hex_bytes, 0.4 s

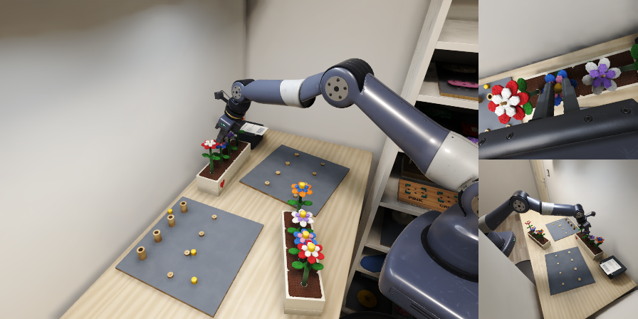R -72 554 930, -40 90 20, 43 -1 90, 15. Base. Camera 733, 0 57 82, 100 1 0

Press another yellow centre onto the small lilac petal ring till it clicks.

8097FE8057F980080CBA7800800800
